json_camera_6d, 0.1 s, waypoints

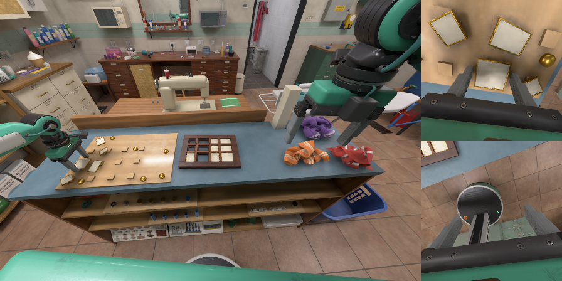R 239 -5 318, 0 73 69, 100 4 -5, 110. L -577 97 622, 0 73 69, 8 69 -72, 67. Base. Camera 530, 0 -72 -69
{"right": {"position": [0.239, -0.005, 0.318], "rotation": [0.064, -0.686, 0.725, 0.998, 0.043, -0.047], "gripper": 0.110}, "left": {"position": [-0.577, 0.097, 0.622], "rotation": [0.997, -0.054, 0.061, 0.082, 0.687, -0.722], "gripper": 0.067}, "base": [0.000, 0.000, 0.000]}

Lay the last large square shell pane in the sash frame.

{"right": {"position": [0.240, -0.005, 0.318], "rotation": [0.064, -0.687, 0.724, 0.998, 0.044, -0.046], "gripper": 0.110}, "left": {"position": [-0.577, 0.097, 0.622], "rotation": [0.997, -0.048, 0.056, 0.073, 0.687, -0.723], "gripper": 0.054}, "base": [0.000, 0.000, 0.000]}
